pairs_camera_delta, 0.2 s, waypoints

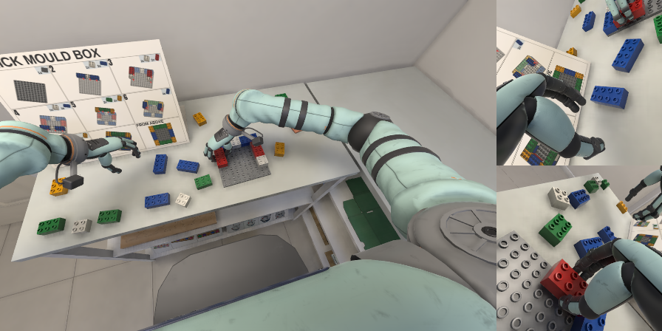R -91 -29 583, -4 49 87, -95 26 -19, 26, tips 12 20 104, 19 58 105, 5 58 105. L -335 -10 496, -4 48 87, -50 75 -44, 46, tips 13 -10 104, 20 -69 105, 6 -69 106. Base. Head -15 53. Camera 529, 4 -48 -87

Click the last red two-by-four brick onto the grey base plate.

R: position x=+0 y=+1 z=+2 rotation rx=+0.2 ry=+0.1 rz=+0.1 grip=-15 thumb thumb_x=+3 thumb_y=+29 thumb_z=-11 index index_x=-1 index_y=-16 index_z=-5 middle middle_x=+0 middle_y=-13 middle_z=-5 | L: position x=+0 y=+0 z=+0 grip=+1 thumb thumb_x=+0 thumb_y=+1 thumb_z=+0 index index_x=+0 index_y=+0 index_z=+0 middle middle_x=+0 middle_y=+0 middle_z=+0 | base forward=+0 left=+0 turn_left=+0.0
